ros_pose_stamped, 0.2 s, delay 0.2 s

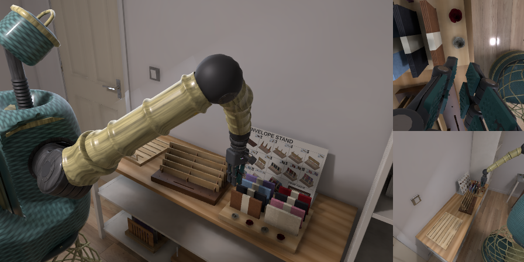R 684 -355 999, -1 0 -100, -98 17 1, 16. Base. Camera -135 -992 1744, 60 65 -45, 74 -67 3
pose: {position: {x: 0.6838, y: -0.3545, z: 0.9993}, orientation: {x: 0.643, y: -0.766, z: -0.002, w: 0.007}}
gripper: {position: 0.0160}
base: {forward: 0.0000, left: 0.0000, turn_left: 0.000}

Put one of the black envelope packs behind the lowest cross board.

pose: {position: {x: 0.7256, y: -0.3759, z: 0.9896}, orientation: {x: 0.700, y: -0.714, z: 0.000, w: 0.002}}
gripper: {position: 0.0243}
